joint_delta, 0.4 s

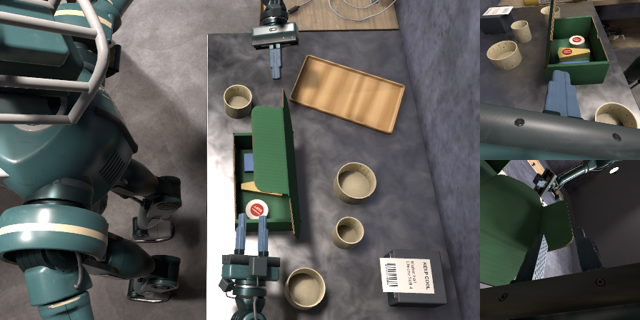R joints 36 67 -56 106 -3 54 -88, 405 -147 1057, 8 98 16, -92 1 39, 36. L joints 86 65 -99 84 -20 67 -113, 482 234 1034, 1 -92 -38, -95 11 -28, 0. Torso joints 420. Base. Camera 363 -421 1971, 2 41 -91, 100 -3 1

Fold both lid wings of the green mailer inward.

R594545496424376626468464 L500500500502500498501500 B500500500
